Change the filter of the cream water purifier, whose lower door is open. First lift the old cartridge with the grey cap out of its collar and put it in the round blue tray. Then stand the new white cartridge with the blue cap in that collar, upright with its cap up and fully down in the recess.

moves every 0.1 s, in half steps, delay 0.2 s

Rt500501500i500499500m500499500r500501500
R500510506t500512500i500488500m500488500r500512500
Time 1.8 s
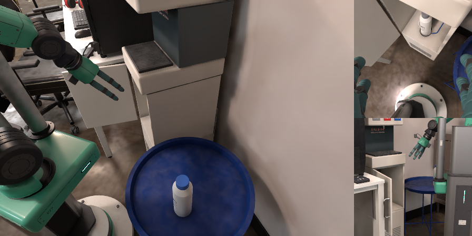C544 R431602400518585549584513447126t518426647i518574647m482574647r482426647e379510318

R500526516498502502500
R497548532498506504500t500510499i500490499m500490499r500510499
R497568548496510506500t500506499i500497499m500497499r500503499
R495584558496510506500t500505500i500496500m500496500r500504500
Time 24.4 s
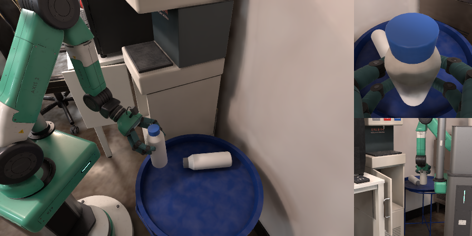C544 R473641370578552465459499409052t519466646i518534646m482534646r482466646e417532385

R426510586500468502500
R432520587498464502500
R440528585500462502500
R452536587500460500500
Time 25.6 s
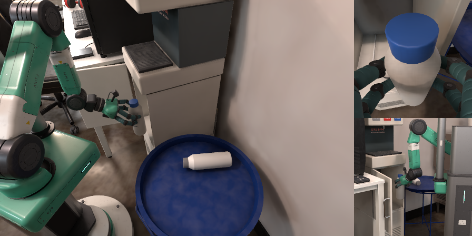C544 R450661427580554524530498405052t519466646i518534646m482534646r482466646e401553410

R570552572502470502500
R573548566500472500500
R567542560500474500500
R551532545500480500500
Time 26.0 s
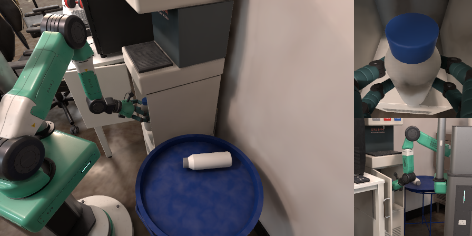C544 R460671442574555539548498412052t519466646i518534646m482534646r482466646e413561412

R537520531502486500500
R520510514
R510502504
hold
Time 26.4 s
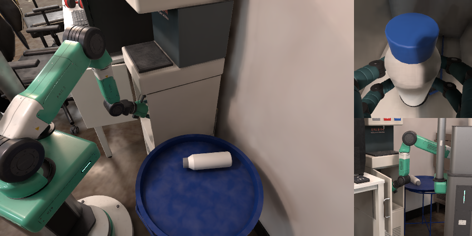C544 R471679452567555549560498420052t519466646i518534646m482534646r482466646e424569412

hold
hold
R500500498
R502506498
R502510498500500502500
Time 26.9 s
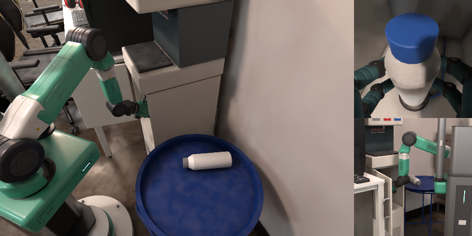C544 R472679453567555550561499420052t519466646i518534646m482534646r482466646e426570412

R502510498
R502508498
R502510498
R500510500
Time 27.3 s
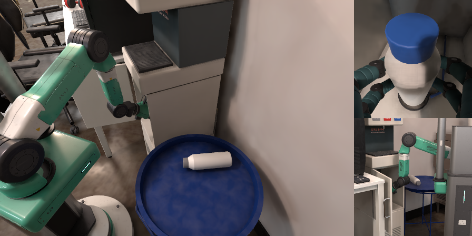C544 R472681452566556550561499420052t519466646i518534646m482534646r482466646e426571412

R500512500
R500512500
R500512500
R498510500
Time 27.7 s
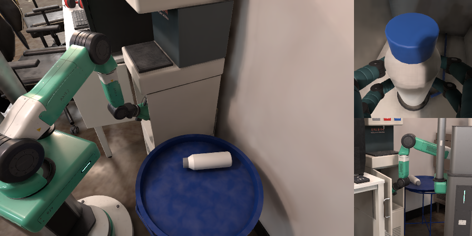C544 R473684452566556550561499420052t519466646i518534646m482534646r482466646e427573412

R498498498
hold
hold
hold
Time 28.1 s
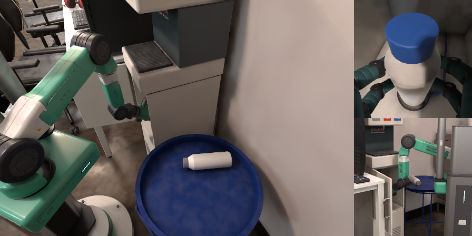C544 R472684452566556550561499420052t519466646i518534646m482534646r482466646e427574413

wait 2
Rt500511498i500483497m500483497r500517496
R500498500t500501500i500498500m500498500r500502500
R500496500t500498500i500502500m500502500r500498500
R498496498t500496500i500504500m500504500r500496500
R486494490t500492500i500508500m500509500r500492500
R470496477t500478500i500520500m500520500r500479500
R449492463t500481500m500518500r500482500
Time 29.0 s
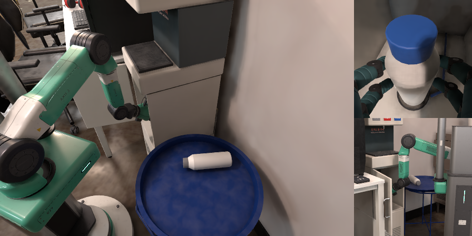C544 R472683452566556550561499420062t519461646i518539646m482539646r482461647e426573413

R433488450t500489500
R423482442
R421480440
R423480442
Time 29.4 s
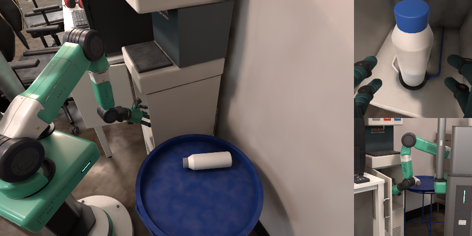C544 R459681442566556550561499421097t519443647i518556647m482556647r482443647e419570415

R429484446
R445488459
R463492471
R480496484
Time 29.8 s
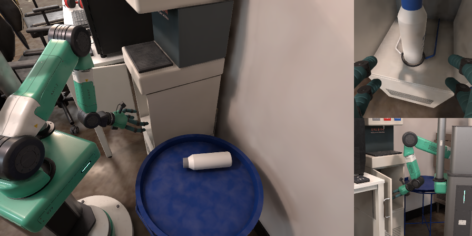C544 R445677432566556550561499421097t519443647i518557646m482556646r482443647e407569417

hold
hold
hold
hold
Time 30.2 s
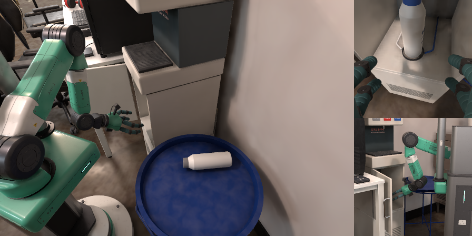C544 R442677430566556550561499421098t519443647i518557646m482556646r482443647e404569418

hold
hold
hold
hold
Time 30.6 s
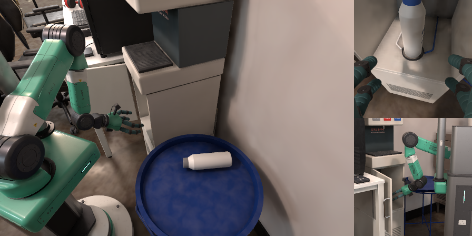C544 R442677430566556550561499420098t519443647i518557646m482556646r482443647e405569418

hold
hold
hold
hold
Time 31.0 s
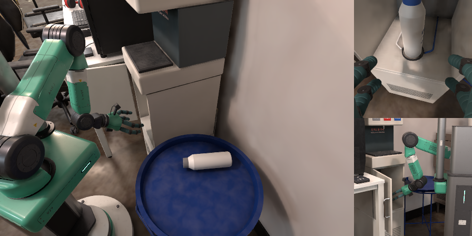C544 R443677430566556550561499420098t519443647i518557646m482556646r482443647e405569418

done
